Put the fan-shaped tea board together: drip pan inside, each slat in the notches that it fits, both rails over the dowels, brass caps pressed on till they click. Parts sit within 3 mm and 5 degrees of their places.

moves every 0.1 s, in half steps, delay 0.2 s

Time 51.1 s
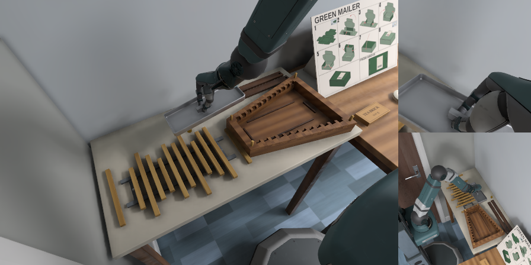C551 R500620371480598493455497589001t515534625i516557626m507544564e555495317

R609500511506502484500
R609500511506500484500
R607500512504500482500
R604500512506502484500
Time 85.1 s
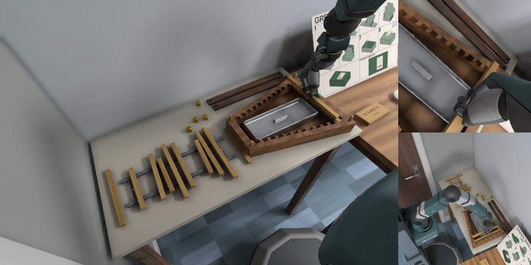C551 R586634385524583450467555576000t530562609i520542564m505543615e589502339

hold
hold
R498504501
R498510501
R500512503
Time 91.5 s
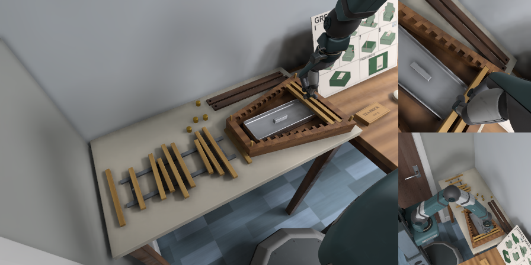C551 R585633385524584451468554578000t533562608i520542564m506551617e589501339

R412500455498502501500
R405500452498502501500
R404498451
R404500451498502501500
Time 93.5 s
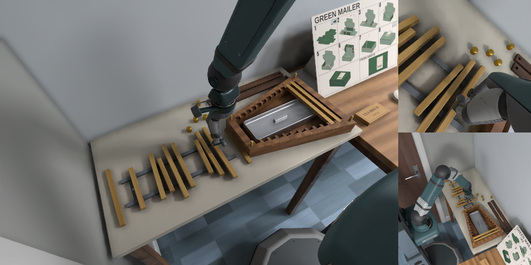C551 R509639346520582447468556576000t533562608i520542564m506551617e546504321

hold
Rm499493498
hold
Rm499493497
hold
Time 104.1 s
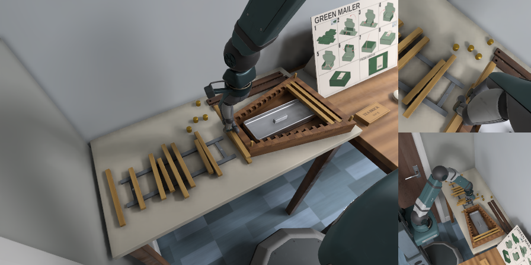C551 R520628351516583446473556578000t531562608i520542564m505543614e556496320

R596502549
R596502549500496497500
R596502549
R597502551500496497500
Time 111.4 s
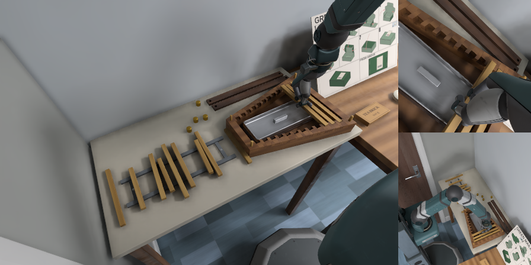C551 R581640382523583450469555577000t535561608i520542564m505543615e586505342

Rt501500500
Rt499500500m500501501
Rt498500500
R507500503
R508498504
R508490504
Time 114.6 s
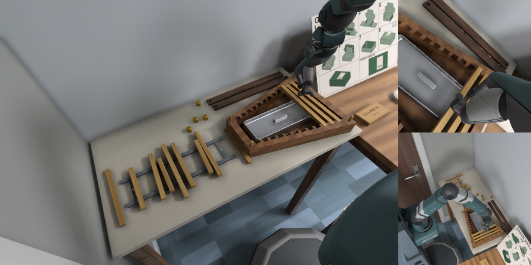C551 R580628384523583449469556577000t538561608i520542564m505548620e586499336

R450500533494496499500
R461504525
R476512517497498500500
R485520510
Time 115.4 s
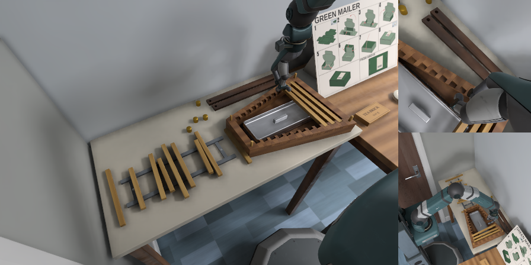C551 R566632394526580446466560572000t538561608i520542564m505548620e578509343

R503518500
R504510502
R507504503
R508502504
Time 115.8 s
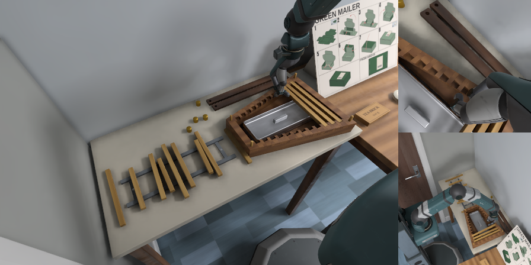C551 R566637394526580446466560572000t538561608i520542564m505548620e578512346

R507500503
R504498502
R503486500
R500474500
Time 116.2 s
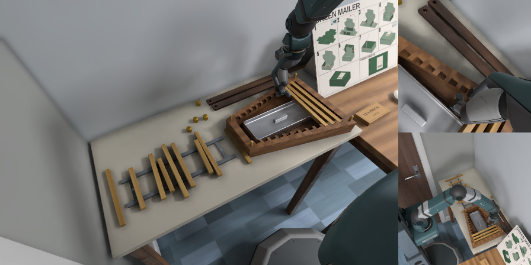C551 R567638395526580446466560572000t538561608i520542564m505548620e579512346

R500472500
R500476500
R500486500
hold
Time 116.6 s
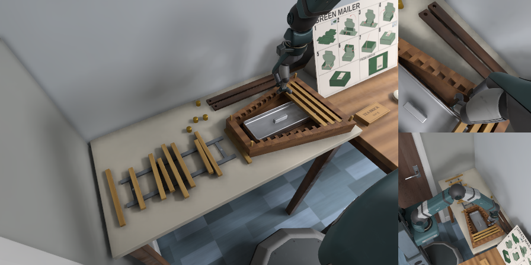C551 R568634395526580446466560572000t538561608i520542564m505548620e579510345

hold
hold
R510500490
R525504480500502500500
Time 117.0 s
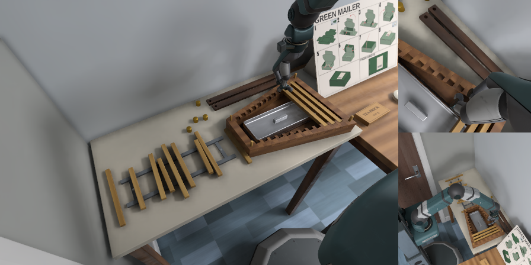C551 R568632395526580446466560572000t538561608i520542564m505548620e579509344

R538506468500506500500
R547508459500508500500
R547508459500506500500
R542508465500504500500
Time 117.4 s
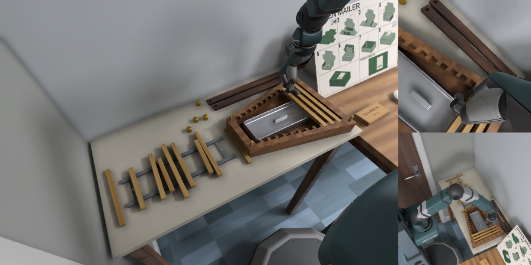C551 R575633389524580445468560573000t538561608i520542564m505548620e583506342

R530506474500504500500
R520502483
hold
R503502498
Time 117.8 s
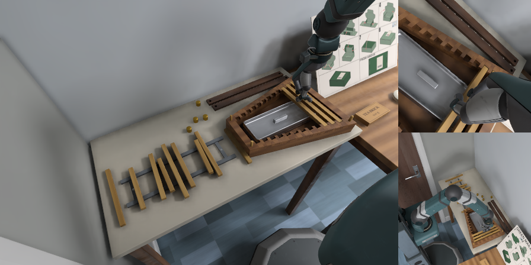C551 R581634383522580445470560574000t538561608i520542564m505548620e587503340

hold
R500500500
R497498500
R489490495
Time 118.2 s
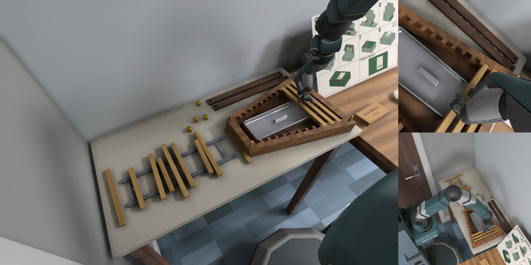C551 R582634383523580444470560574000t538561608i520542564m505548620e587503340

R477482489
R458484478
R439492470
R421498461
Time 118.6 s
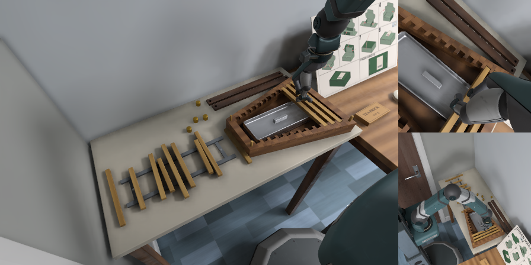C551 R579632381522580445470560574000t538561608i520542564m505548620e586502339

R407498456503500500500
R402500452
R402500452
R402500452501502502500
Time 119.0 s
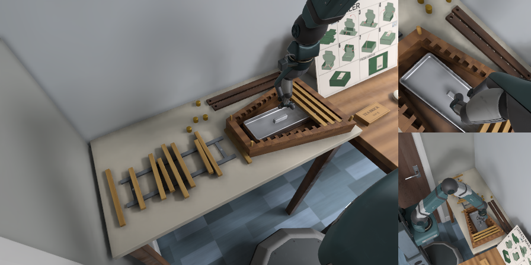C551 R561631373522581445470559575000t538561608i520542564m505548620e577499334

R404500451
R402500452501500502500
R402500452501500502500
R402502452
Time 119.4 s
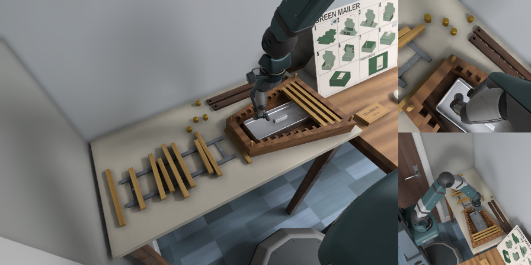C551 R541631362521581446470558575000t538561608i520542564m505548620e566498329

R403504453501500502500
R403506453501500502500
R402508452
R404512451501502502500
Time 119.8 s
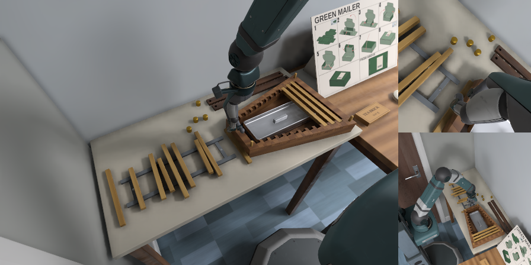C551 R520632352521582446469558576000t538561608i520542564m505548620e555499323

R405514452502500503500
R406514454
R410514456500500503500
R421512461
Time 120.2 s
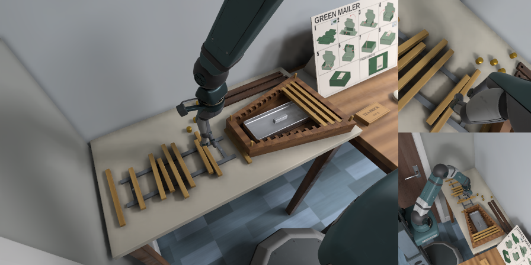C551 R499635342520582447468557576000t538561608i520542564m505548620e544503318

R431512465
R442510470
R451510476
R463510482501500502500
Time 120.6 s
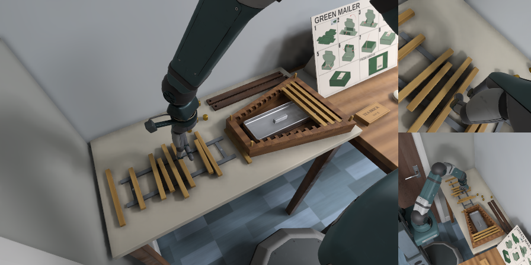C551 R483637334519582446467557576000t538561608i520542564m505548620e535509313

R474506487
hold
R496500498
R500500500
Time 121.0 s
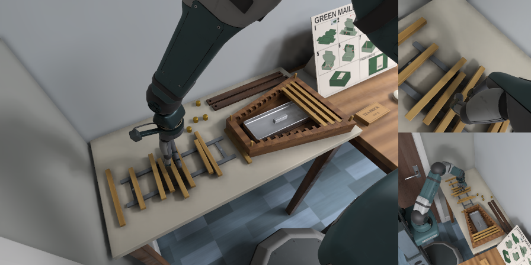C551 R476639330519582447467557576000t538561608i520542564m505548620e530512311

hold
Rm500496496
hold
Rm500496496
Rm500498497
hold
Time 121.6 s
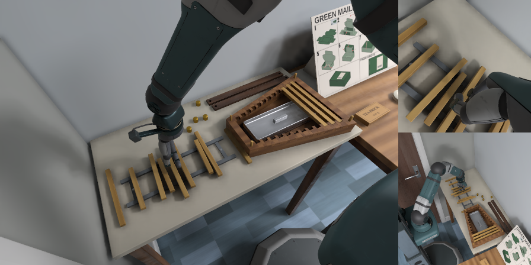C551 R476639330518582447467556576000t538561608i520542564m505545616e530513311

Rm500499499
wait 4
R498512501
R498524501
R498528501500502500500
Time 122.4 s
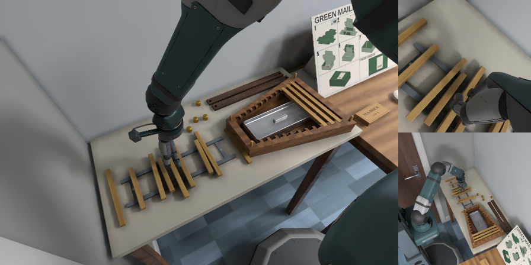C551 R476640330518583447467556576000t538561608i520542564m505543614e530513311

R500524503
R501520502
R500518500
R500518500
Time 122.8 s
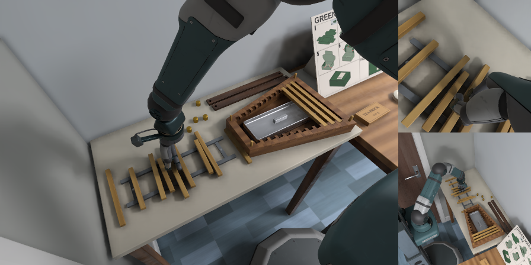C551 R475645331518582446468556576000t538561608i520542564m505543614e528516312

R501514502
R503508500
hold
hold
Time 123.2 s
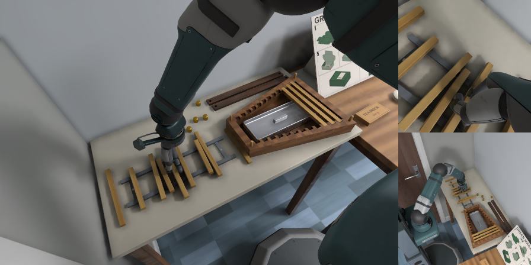C551 R475648331518582446467556576000t538561608i520542564m505543614e527519312

hold
Rt494500501
hold
Rt494500501
Rt495501501
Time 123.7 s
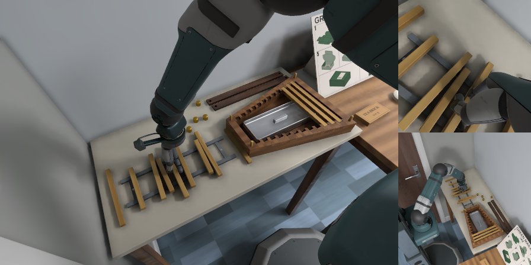C551 R476648331518582446467556576000t535561608i520542564m505543614e527519312

hold
Rt495501500
Rm500501500
hold
hold
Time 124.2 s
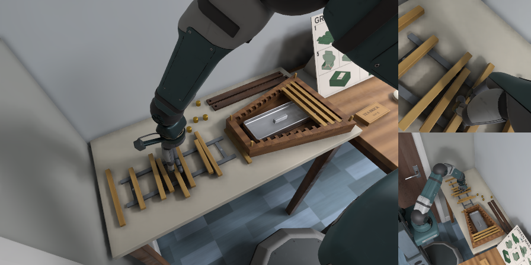C551 R476648331518583446467556576000t531561609i520542564m505543614e527519312

R500492500
R500480500
R501470502
R507464503
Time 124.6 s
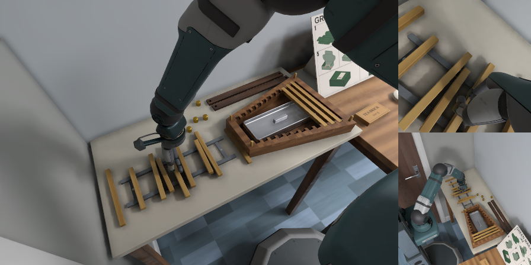C551 R476648331518583446467556576000t531561609i520542564m505543614e527518312

R520464511
R537468518
R560474529
R574478536
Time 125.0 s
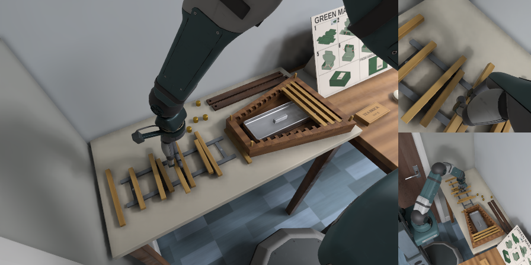C551 R477641332518583447467556576000t531562609i520542564m505544614e530513312

R586478542502500499500
R591476546
R594476546
R593478544
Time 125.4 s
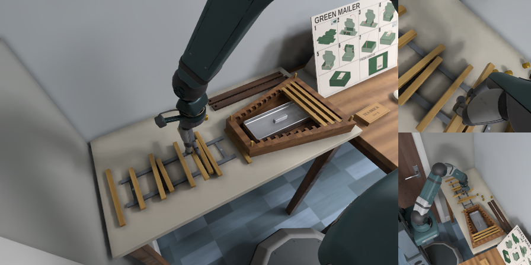C551 R492636339518583447468556576000t531562609i520542564m505544614e539506315

R587480544500498497500
R583484541
R579490539
R581494541
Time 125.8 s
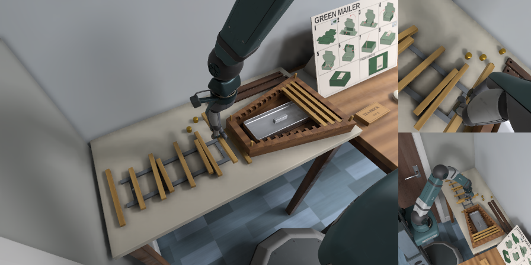C551 R513631349519583448468555577000t531562609i520542564m505544614e553498320

R587498544500500497500
R594500546
R597500547
R598500548
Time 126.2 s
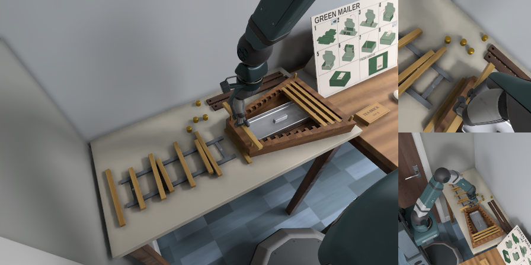C551 R529630357520583448468556577000t531562609i520542564m505544614e559496323

R598500548500500497500
R598500548
R595500548
R590500544
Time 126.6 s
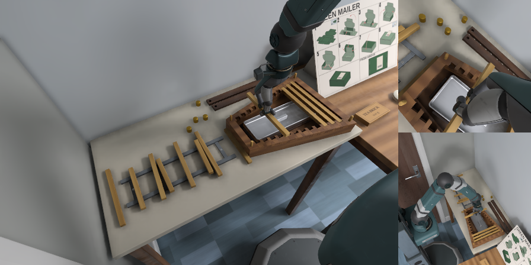C551 R552630368521583448469556577000t531562609i520542564m505544614e573496330

R578500538
R565502533
R549512524500500500500
R534524517
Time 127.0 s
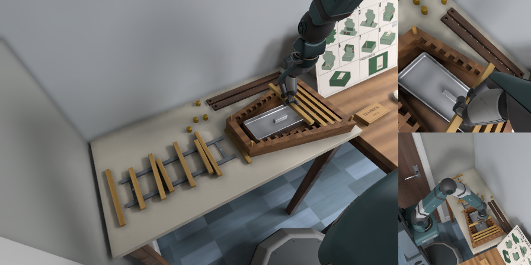C551 R568630376521583448470556577000t531562609i520542564m505544614e580497333

R517528507
R506526501
R500514500
hold
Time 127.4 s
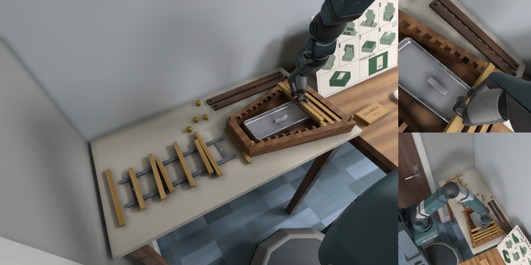C551 R576634380522583448470556577000t531562609i520542564m505544614e584501337

hold
hold
R498504501503498500500
R498508501
R500512500503500500500
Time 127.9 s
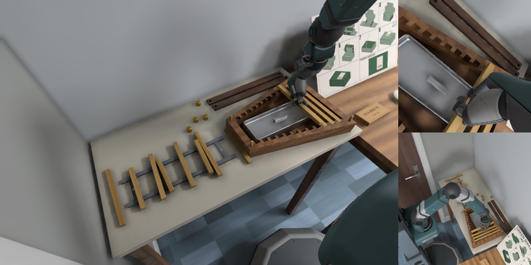C551 R576636380522583448470556577000t531562609i520542564m505544614e583502338

R500512500
R500510500
R500508500
R502504499
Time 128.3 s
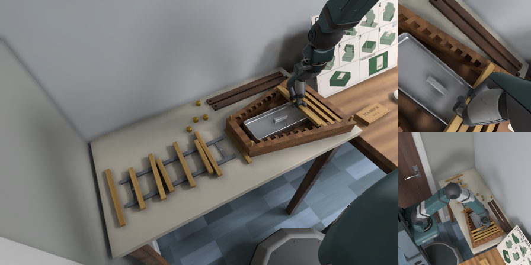C551 R575638380522584450470554578000t531562609i520542564m505544614e583503339

R502502496
R500502497497500500500
R500504500
R501504502497500500500
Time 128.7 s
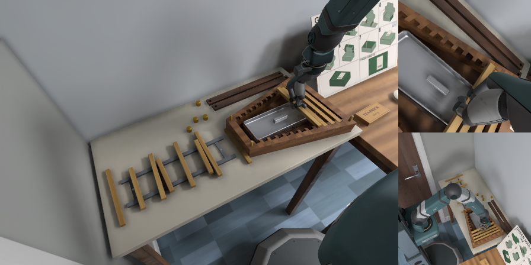C551 R576639380522584450470554578000t531562609i520542564m505544614e583504340

R501500502
R501500502
R504500502t493501500m500499501
hold
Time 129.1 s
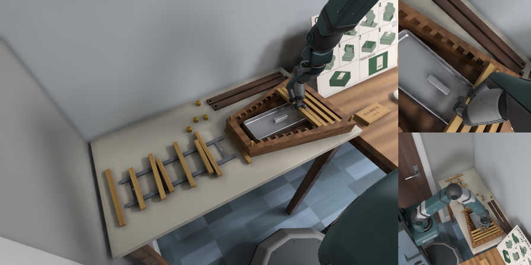C551 R576639380522583449470556577000t531561609i520542564m505543614e583504341

hold
hold
Rt503501499
Rt504501499
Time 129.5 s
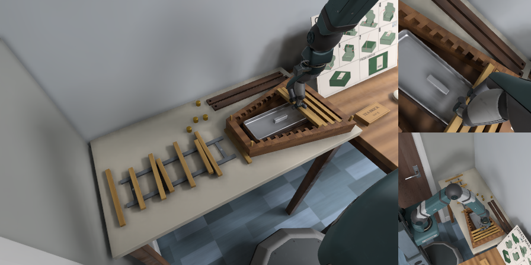C551 R576639380522583449470556577000t530561609i520542564m505542614e583504341

Rm500501499
Rt503501499m500502499
Rt503500499m500503499
Rm500504501
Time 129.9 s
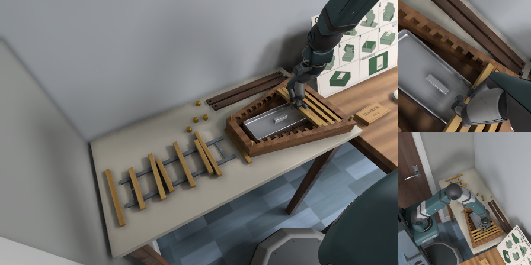C551 R576639380522583449470556577000t534561609i520542564m505542614e583504341

Rt499500500m500504503
hold
Rt498500500m500502503
R498502501m500501503
Rt499500500m500500502
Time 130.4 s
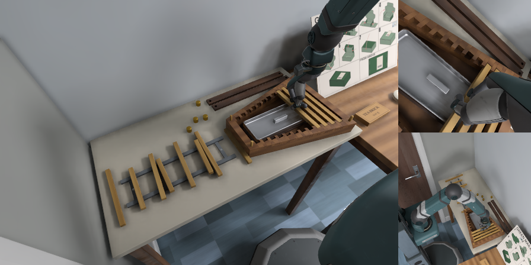C551 R576639380522583449470556577000t535561608i520542564m505543613e583504341

R500502500m500501503
R502498499
R502484499m500503502
R496470498497498500500m500503500
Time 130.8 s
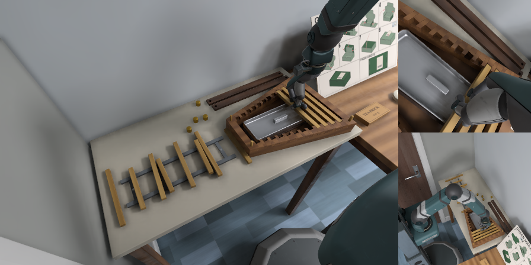C551 R576639380522583449470556577000t534561608i520542564m505542615e583504341

R479462491499486498500m500500498
R458462483500472500500
R433476471500456500500m500498499
R413492461499442498500
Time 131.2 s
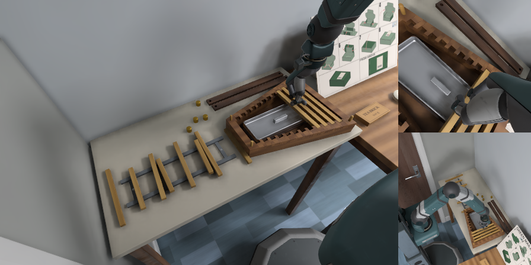C551 R573633379526583450465556575000t534561608i520542564m505544615e583501337

R401500457499434498500
R394500455500430497500
R392500454502430499500
R392500454502430499500
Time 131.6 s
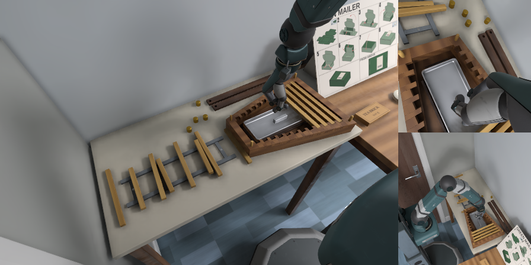C551 R553631370547582468434557549000t534561608i520542564m505543614e569498331

R392502454500432497500
R393502453500432497500
R394500455502432499500
R394500455502434499500
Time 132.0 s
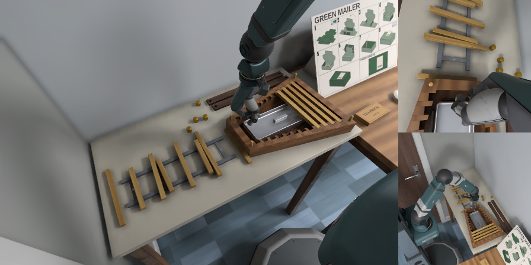C551 R531631362558582496419558511000t534561608i520542564m505543614e556499324

R396504456502434499500
R396506456502434499500
R397508455502436499500
R400508456502438499500
